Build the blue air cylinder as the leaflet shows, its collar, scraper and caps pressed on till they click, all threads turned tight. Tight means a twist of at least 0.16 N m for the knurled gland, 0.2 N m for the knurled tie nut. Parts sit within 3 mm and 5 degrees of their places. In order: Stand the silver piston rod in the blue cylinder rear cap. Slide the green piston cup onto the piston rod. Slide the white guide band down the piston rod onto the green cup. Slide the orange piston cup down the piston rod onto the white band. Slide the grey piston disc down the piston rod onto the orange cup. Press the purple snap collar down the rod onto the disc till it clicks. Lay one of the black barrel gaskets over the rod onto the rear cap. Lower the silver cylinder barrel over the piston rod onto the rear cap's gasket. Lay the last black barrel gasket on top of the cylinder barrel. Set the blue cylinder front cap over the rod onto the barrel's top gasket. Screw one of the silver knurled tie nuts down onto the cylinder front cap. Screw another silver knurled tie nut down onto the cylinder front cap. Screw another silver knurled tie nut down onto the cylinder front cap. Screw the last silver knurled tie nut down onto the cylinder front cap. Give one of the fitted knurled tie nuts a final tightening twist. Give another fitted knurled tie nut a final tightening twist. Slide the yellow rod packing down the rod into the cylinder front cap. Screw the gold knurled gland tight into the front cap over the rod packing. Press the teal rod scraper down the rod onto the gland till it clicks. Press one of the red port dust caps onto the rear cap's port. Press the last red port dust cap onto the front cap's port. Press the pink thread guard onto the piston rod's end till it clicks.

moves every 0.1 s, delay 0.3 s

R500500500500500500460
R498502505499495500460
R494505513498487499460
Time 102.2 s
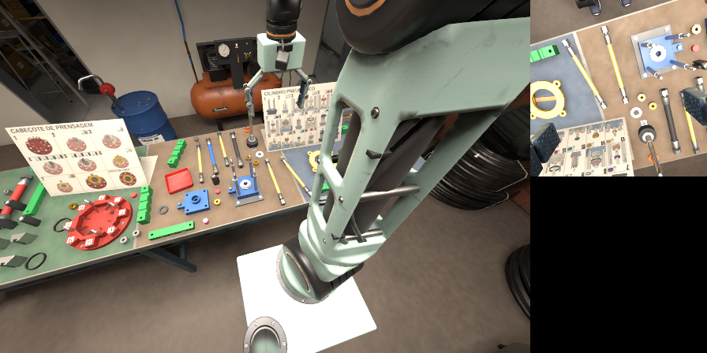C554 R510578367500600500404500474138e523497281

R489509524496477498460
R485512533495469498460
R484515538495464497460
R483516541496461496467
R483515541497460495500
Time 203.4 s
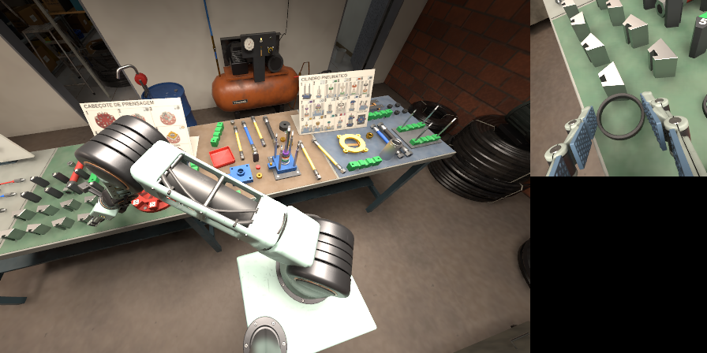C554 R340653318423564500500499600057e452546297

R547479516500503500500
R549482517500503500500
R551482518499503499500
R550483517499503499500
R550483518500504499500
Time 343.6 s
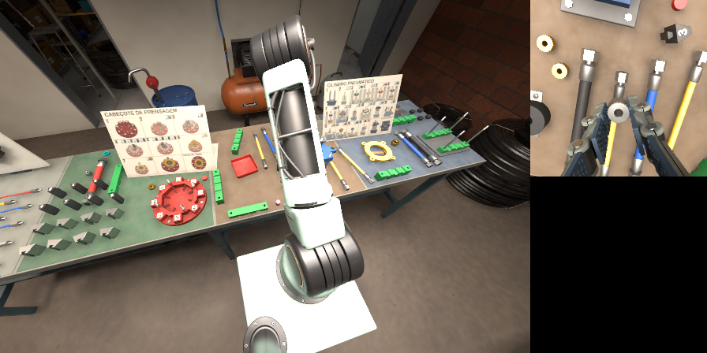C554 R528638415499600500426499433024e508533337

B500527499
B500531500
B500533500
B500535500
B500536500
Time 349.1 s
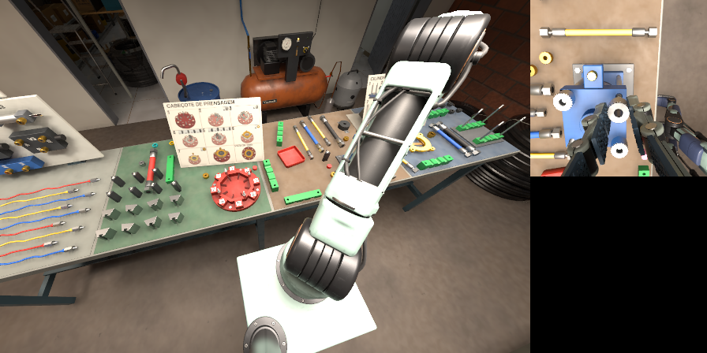C554 R625614385501600500550499413024e563528325

R500506500
R500506500
R500507500
R500507500
hold
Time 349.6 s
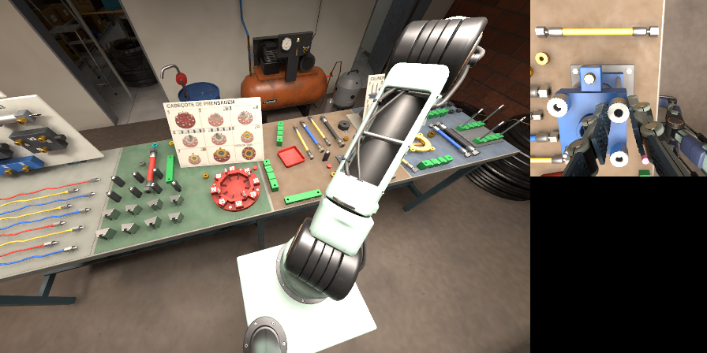C554 R625619385500600500550499413024e564529326

R499502500
hold
hold
R499502500500524500500
R499502500500549500500
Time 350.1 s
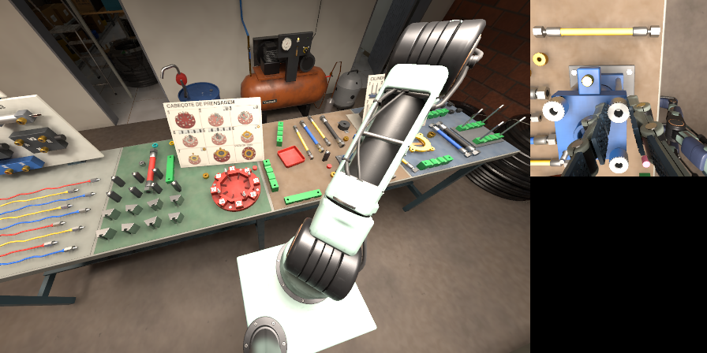C554 R625621385501600500550500413024e564529326

R499502500500559500500e489504510
R500502500500560500500
R500502500500561500500
R500502500500561500500
R499502500500561500500e489506511
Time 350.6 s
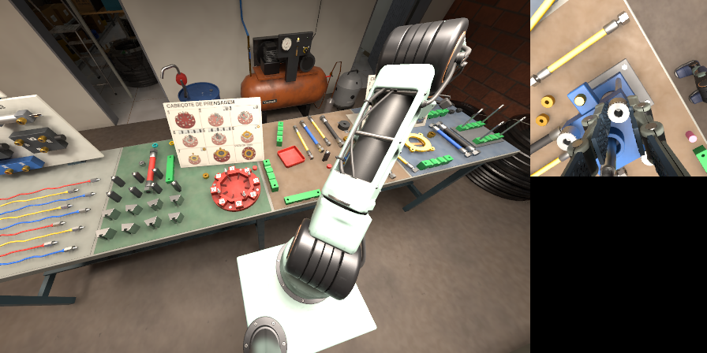C554 R625621385500600500473500404024e560530330

R499502500500560500500
R499502500500560500500
R500502500500562500500
R500502500499561500500
R500502500499561500500e490510511
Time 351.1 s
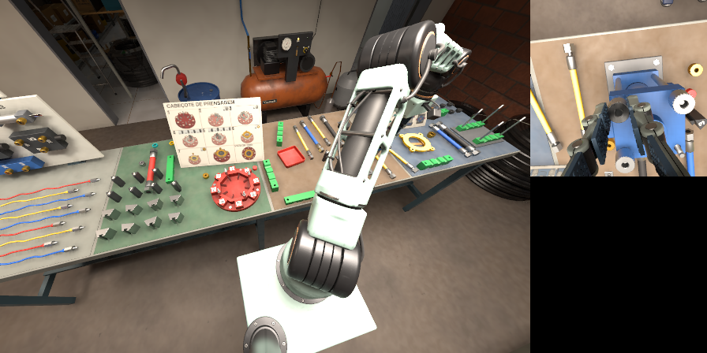C554 R625621385500600501402500482024e555533334

R499501499500560500500
R499501500500561500500
R499501500499561500500e492512510
R499501500499561500500
R499501500500560500500
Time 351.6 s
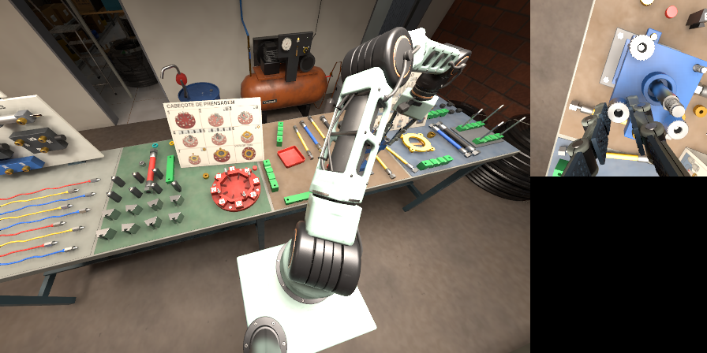C554 R625621385500600501441500580024e551537339

R500501500500561500500e493512509
R500501500500560500500
R500501500500560500500
R500501500500560500500
R500501500500559500500e495512508
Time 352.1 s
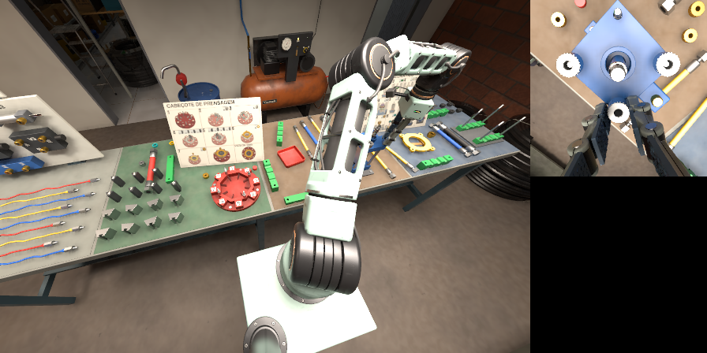C554 R625621385500600501547499588024e548543344

R500501500500560500500
R500501500500560500500
R500501500500559500500
R500501500500556500500e497511506
R500501500500535500500
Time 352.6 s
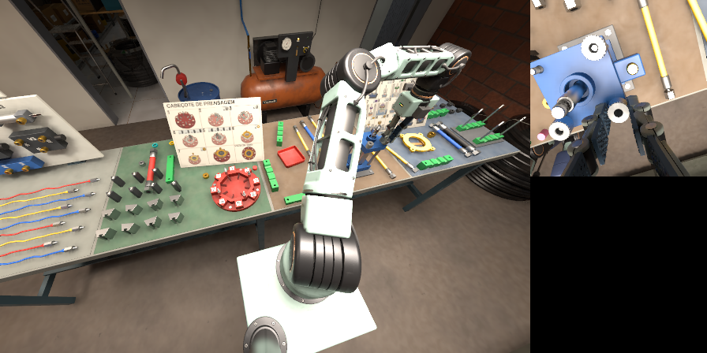C554 R625621385500600501600500496024e546548347

R500501500500513500500
hold
hold
R500501500500476500510
R500501500500453500506
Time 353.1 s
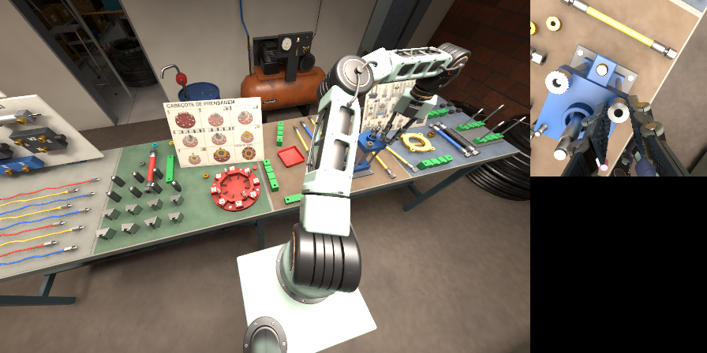C554 R625621385501600500584500445024e545551349

R500501500500444500500e503492496
R501500500500444500500
R500499500500444500500
R501499500500443500500e504492495
R500500500500445500500
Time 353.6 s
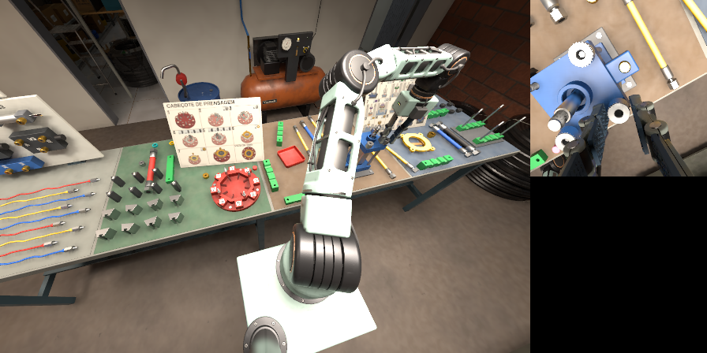C554 R625621385500600500598500517030e546547347

R500500500500444500500
R500500500500444500500
R500499500500444500500e504492494
R500500500500444500500
R500500500500443500500
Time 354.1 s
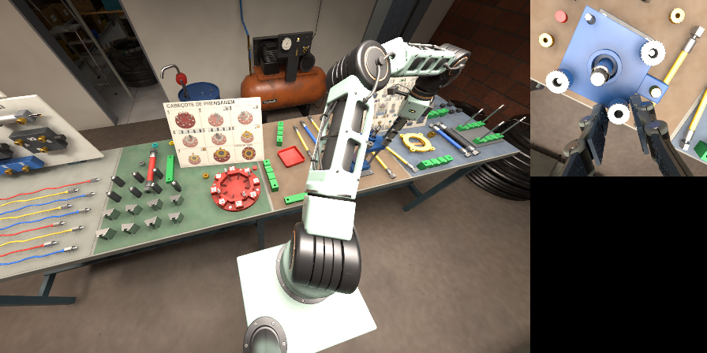C554 R625621385500600500533500594030e548542343

R500500500500444500500
R500500500500444500500
R500500500500444500500e505494494
R500500500500444500500
R499500500500444500500
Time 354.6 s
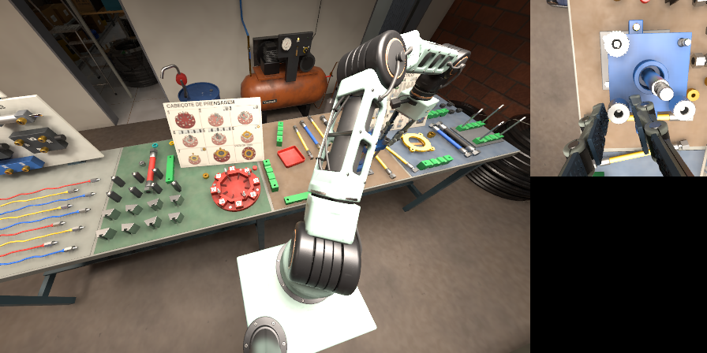C554 R625621385500600500435500576030e552537339

R500499500500444500500
R500500500500444500500
R500500500500445500500e506494493
R500500500500444500500
R500500500500443500500
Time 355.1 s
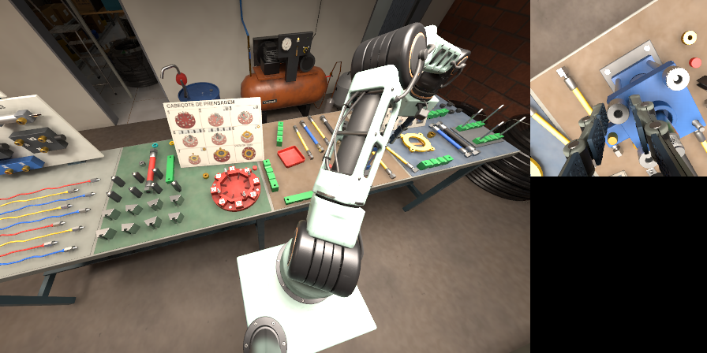C554 R625621385500600500402500481030e556533334

R500500500500444500500
R500500500500443500500
R500500500500445500500e506496493
R500499500500452500484
R499500500500490500500
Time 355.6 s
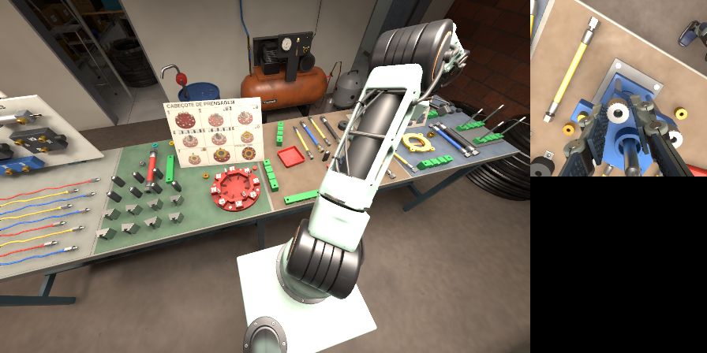C554 R625622385500600500468500405030e560531330

R500500500500532500500
R500500500500552500500
R500500500500556500500
R500500500500556500500e489506510
R500500500500556500500
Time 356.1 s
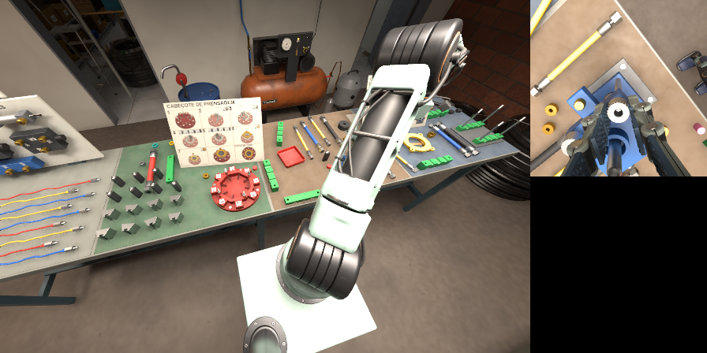C554 R625621385500600500463500407024e560531330

R500500499500556500500
R500500499500557500500
R500500499499556500500
R500500499499556500500e490510510
R499500499500556500500
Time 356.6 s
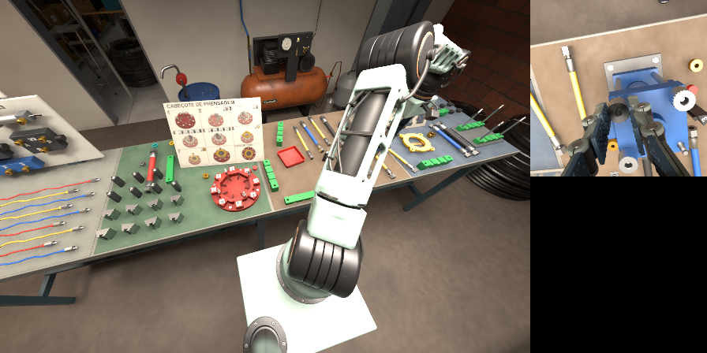C554 R625622385500600501401500485024e555533335

R499500499499556500500
R499500499499555500500
R499500499500555500500
R499500499500557500500e492510509
R499500500499556500500
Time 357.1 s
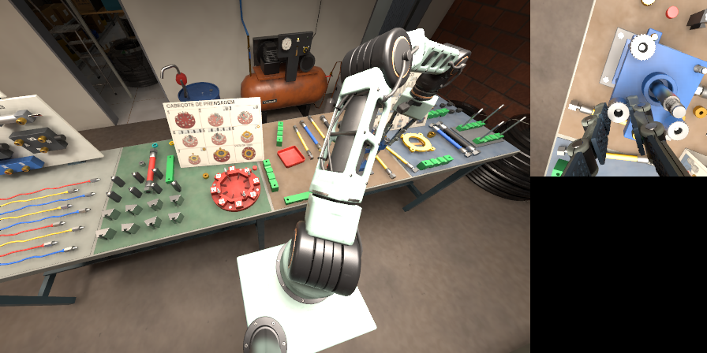C554 R625621385500600501438500578024e551538339

R499500500499556500500
R499500500500555500500
R499500500500556500500e494510508
R499500500500557500500
R499500500500556500500
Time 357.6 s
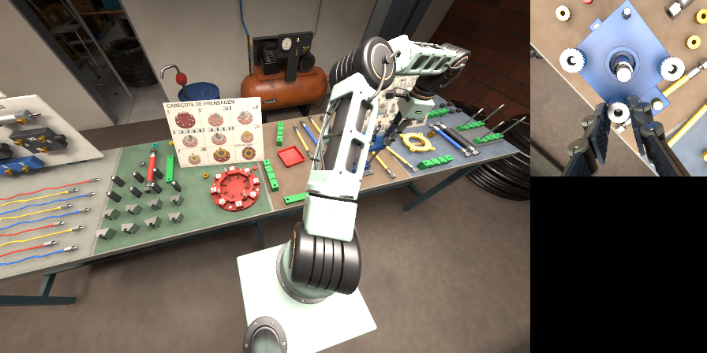C554 R625621385501600500537499593024e548542343

R500500500500557500500
R500500500500556500500e497512507
R500499500500555500500
R500499500500556500500
R500499500500554500500
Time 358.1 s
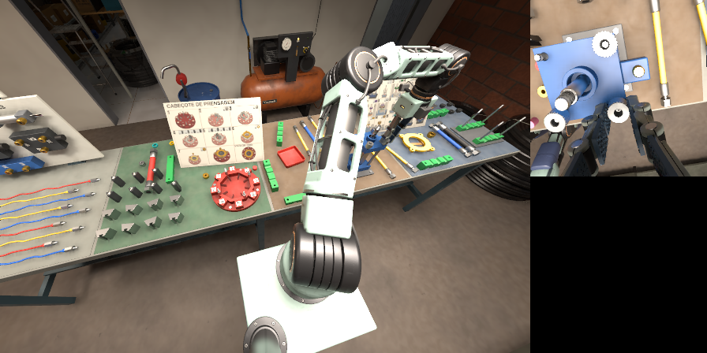C554 R625622385500600500599500513024e546548347

R500499500500534500500e499508504
hold
hold
hold
hold
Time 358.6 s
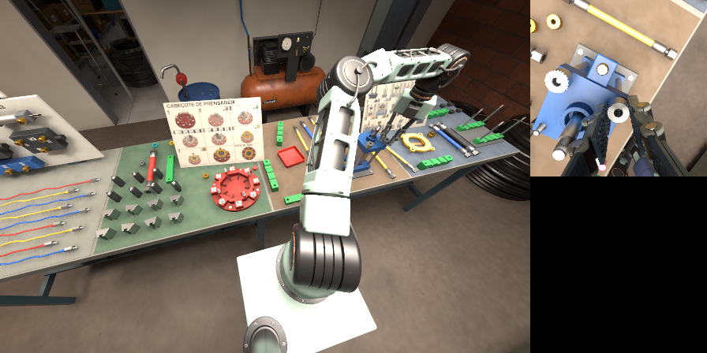C554 R625622385500600500584500446024e545552349

R501499500
hold
R501498500
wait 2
R501498500500477500510
R501498500500454500506
R500500500500444500500
R500501500500444500500e502492495
R499500500500444500500
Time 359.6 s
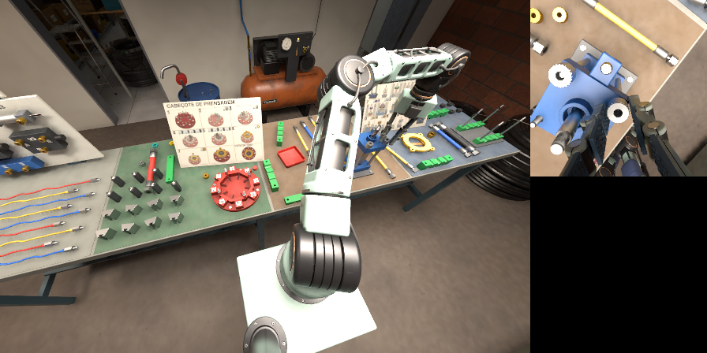C554 R625621385500600500597500477031e546550348

R500500500500444500500
R500500500500443500500e504491495
R500500500500444500500
R499500500500444500500
R500499499499444500500e505492494
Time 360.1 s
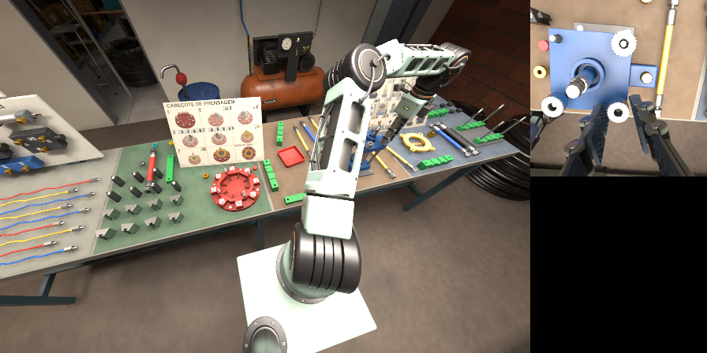C554 R625621385501600500569499573030e547544345

R500500500499445500500
R500500501500443501500
R500500500500444501500
R500499499500443500500e505492493
R499500500500445500500
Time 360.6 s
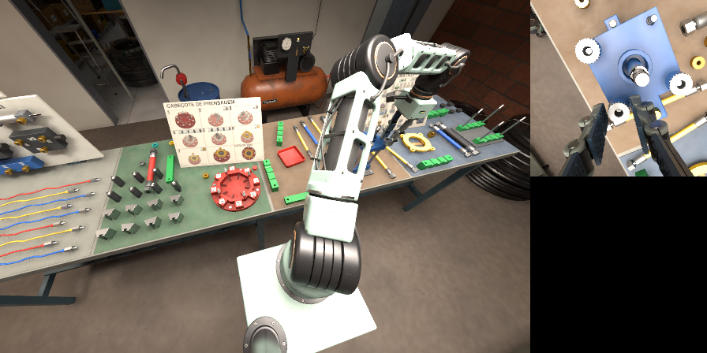C554 R625621385500600500472500596030e550539341

R499500501500444500500
R501500500500444500500
R501500500500444500500e506493493
R500500500500445500500
R499500500500444500500
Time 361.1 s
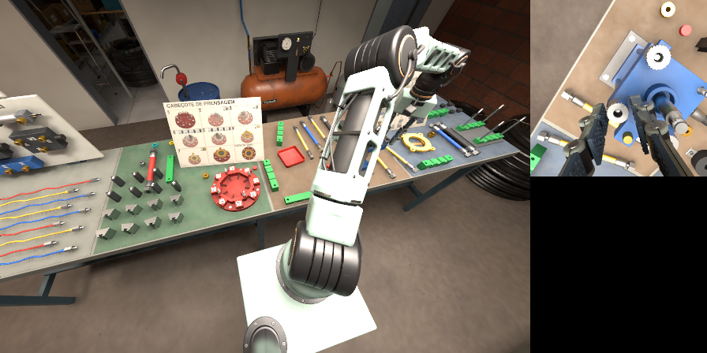C554 R625621385500600500402500522030e554535336

R500499499500443500500
R500500500500444500500e507496493
R500500500500444500500
R499500500500445500500
R500499500500445500500
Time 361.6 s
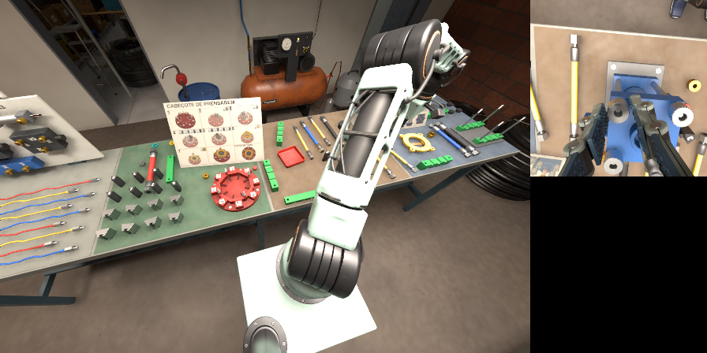C554 R625621385501600500432501426030e558531332

R500500500500451500484
R500500500500491500500
R500500500500533500500e493504507
R500500500500552500500
R500500500500556500500
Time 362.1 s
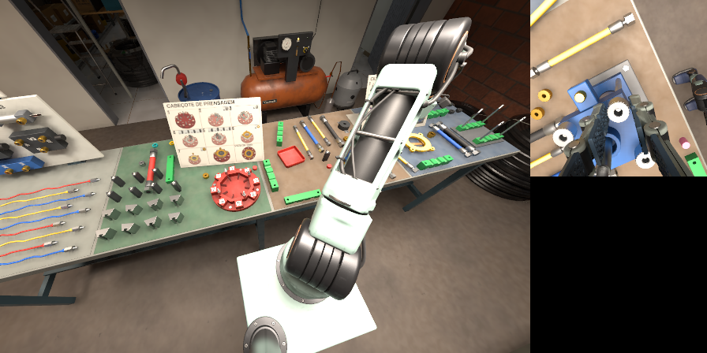C554 R625621385501600500501500400025e561529328

R500500500500557500500
R500500499500557500500
R500500499500556500500e490507511
R500500499500555500500
R500500499499555500500
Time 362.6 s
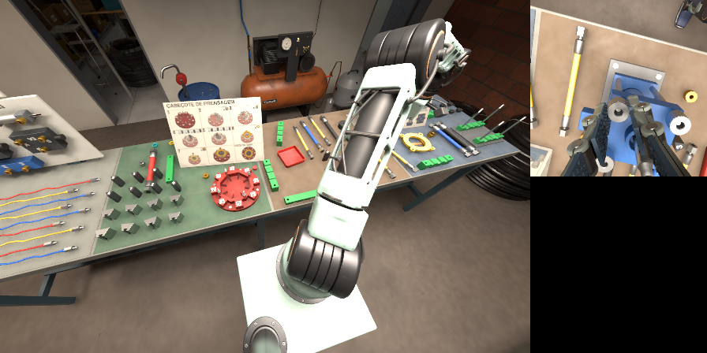C554 R625621385500600500415501447024e557532333

R500500499499556500500
R500500499500556500500
R500500499500553500500e492508509
R500500499500540500500
R499499499499526500500
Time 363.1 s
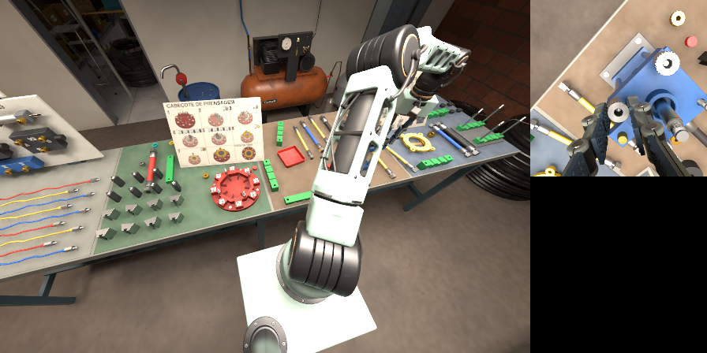C554 R625621385500600501412500547024e553536337

R499499499499520500500
R499499499500519500500
R500499499500518500500
R500499499500520500500
R500499499500534500500
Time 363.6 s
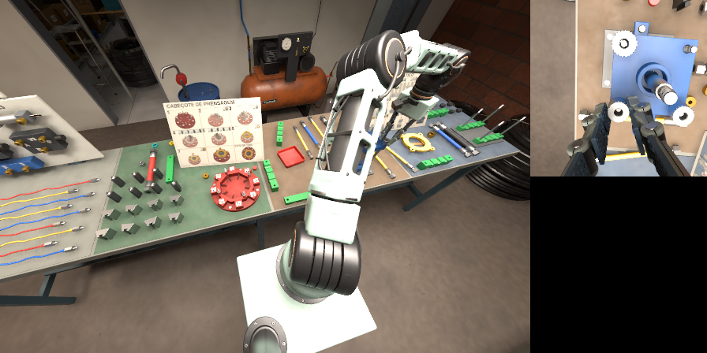C554 R625621385500600500449500586024e550538340

R500499499500548500500e494510508
R500499499500554500500
R500499500500556500500
R500499500500556500500
R500499500500556500500
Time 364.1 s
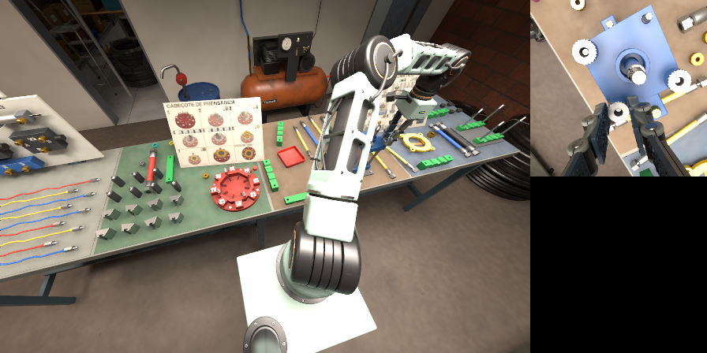C554 R625621385500600500518500598024e548542343

R500499500500557500500e495511507
R500499500500557500500
R500499500500556500500
R500499500500556500500e497510506
R500499500500556500500
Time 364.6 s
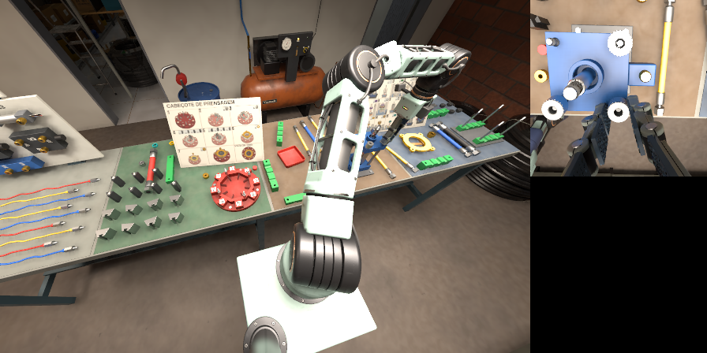C554 R625621385500600500594500534024e546547346

R501499500500553500500
R501499500500533500500
R501499500500512500500
hold
hold
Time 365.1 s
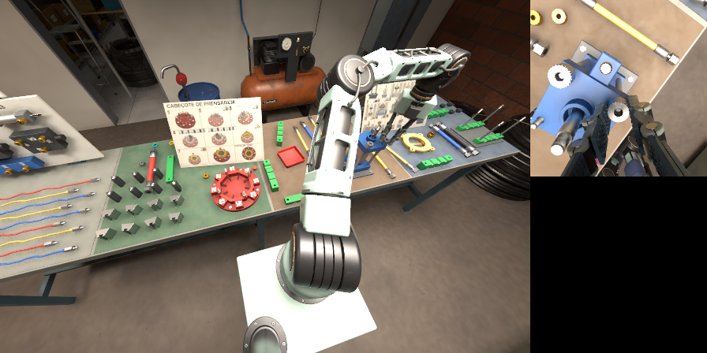C554 R625621385500600500585500447024e545551348

R501499500500476500510e501499499
R501499500500453500506
R500499500499443500500
R500500499500444500500
R500501500500443500500e503492495
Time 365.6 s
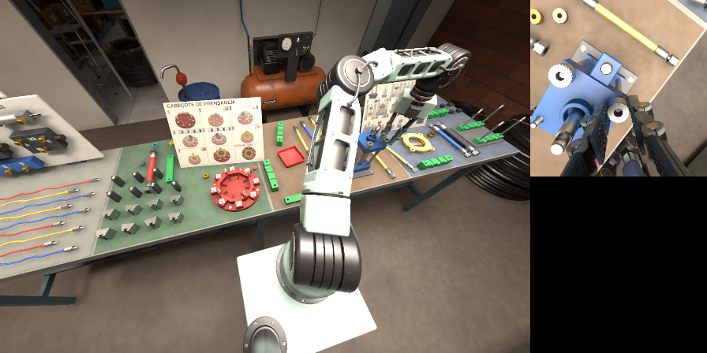C554 R625621385500600501597500476033e545550348

R500500499500444500500
R499500500500444500500
R499499500500444500500e504491495
R500500500500444500500
R500501501499444500500
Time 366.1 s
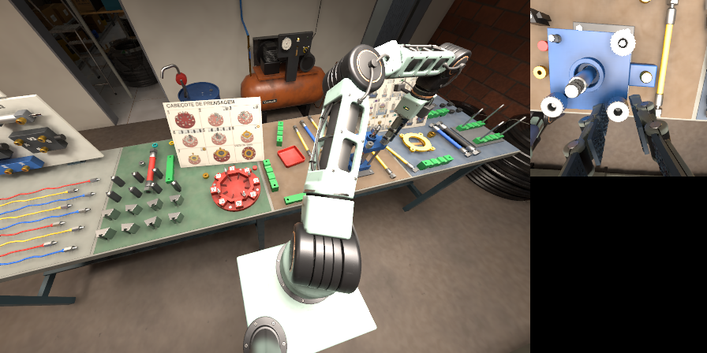C554 R625621385500600500569499573030e547544344

R500500500500444500500
R500499500500444500500e505492494
R500500499500444500500
R500500500500444500500
R500500500500444500500
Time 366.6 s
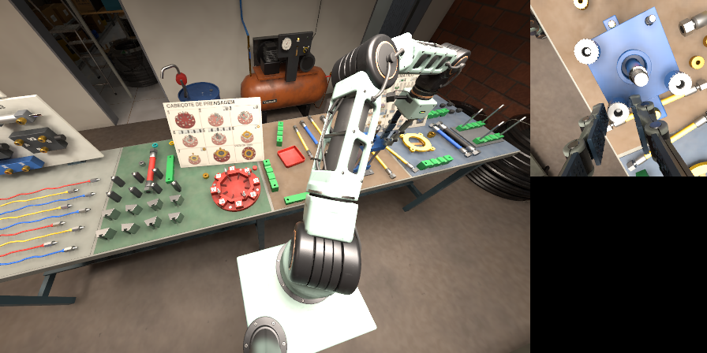C554 R625621385501600500471500596030e550539341

R500499500500443500500e506493493
R499500500499444500500
R500500500500444500500
R500500500500444500500
R500500500500444500500
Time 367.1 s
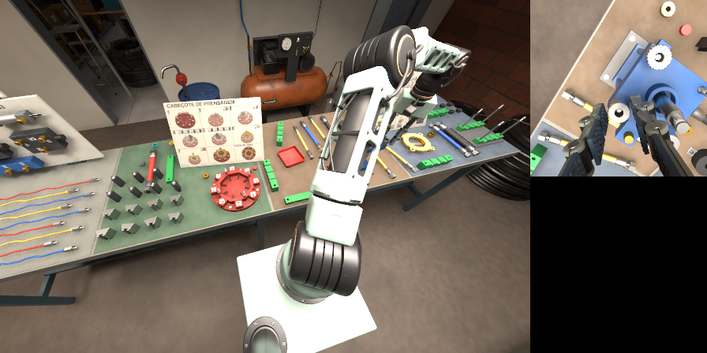C554 R625621385501600500403501523030e553535337

R499500501500445500500e507495493
R500500500500443500500
R500499500500444500500
R500500500500444500500
R500500500500444500500e507496493
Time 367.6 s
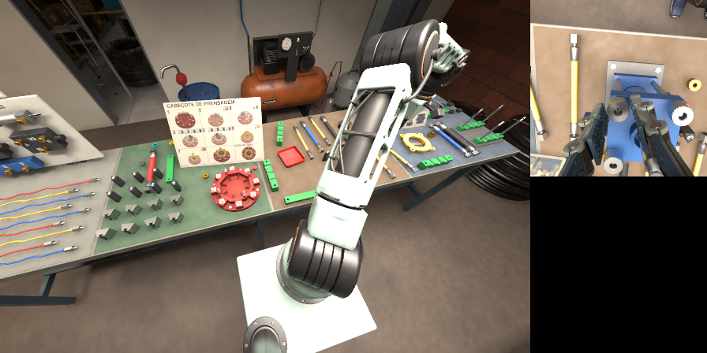C554 R625621385501600500432501427030e558531332

R500500500500451500484
R500500500500490500500
R501500499500533500500
R500500500500553500500
R500500500500556500500e490506510
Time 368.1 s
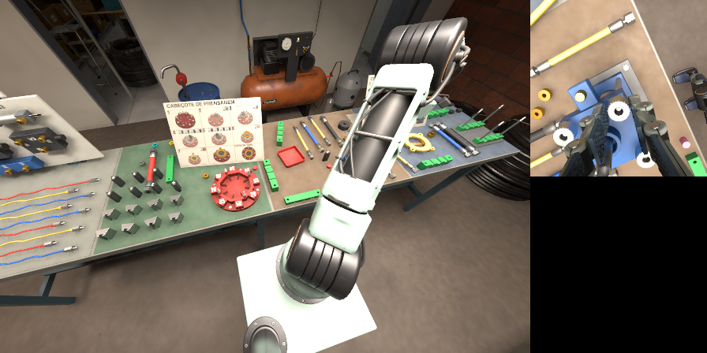C554 R625621385501600500502500400024e561530329

R500500500500557500500
R500500499500557500500
R500500499500556500500
R500500499499555500500
R500500499499555500500e491509511
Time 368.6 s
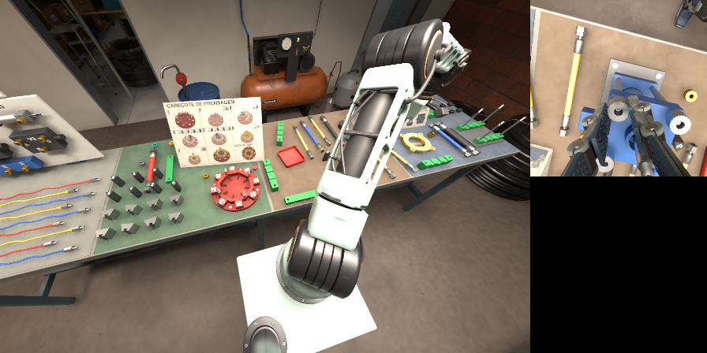C554 R625621385500600501415501447024e556532333

R500500499500556500500
R500500499500556500500
R500500499499556500500
R500500499499556500500e493510509
R499500499500556500500
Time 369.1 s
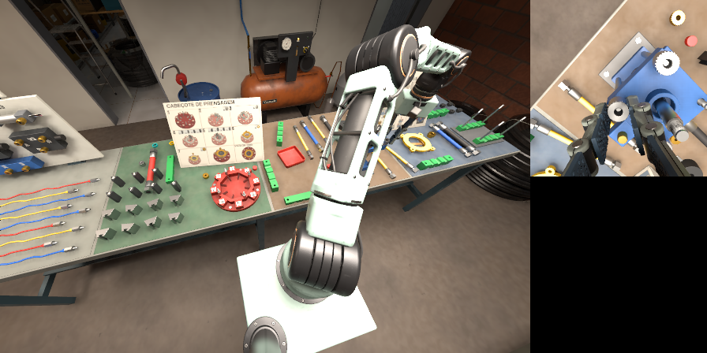C554 R625621385501600501412500547024e552536338

R499500499500556500500
R499499499500555500500e494511509
R499499499500556500500
R499499499500557500500
R500499500500556500500
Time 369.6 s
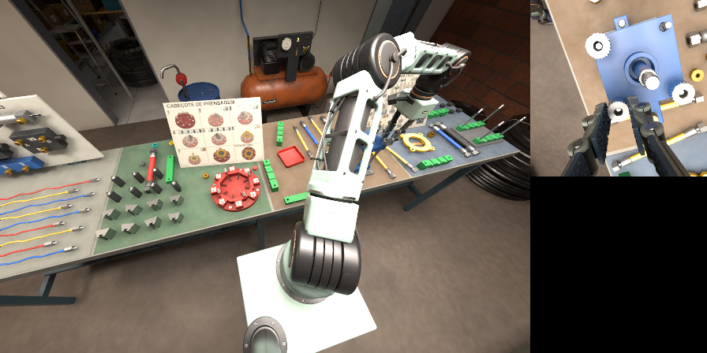C554 R625621385501600500496500600024e549541342

R500499500500555500500
R500499500500556500500e495511507
R500499500500555500500
R500499500500555500500
R500499500500556500500e497510506
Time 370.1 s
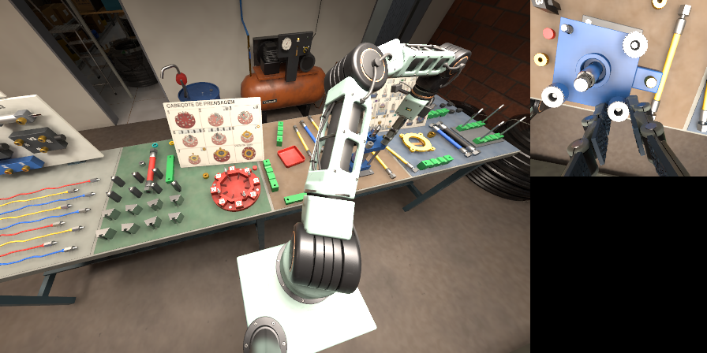C554 R625621385500600500585500552024e546546346

R500499500500557500500
R501499500500553500500
R501499500500534500500
hold
hold
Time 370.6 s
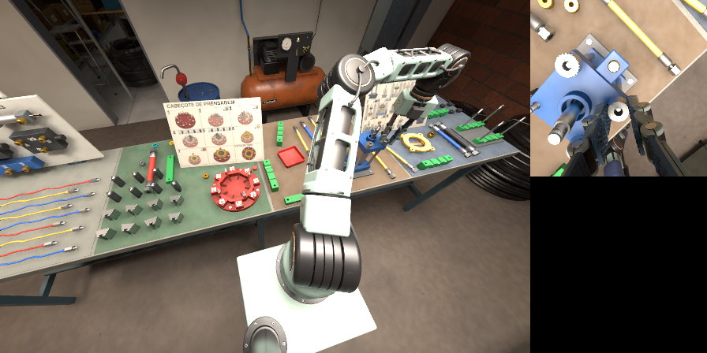C554 R625622385500600500589500455024e545551348

hold
R501499500500476500510e501499499
R501499500500453500506
R501499500500444500500
R500500500500443500500
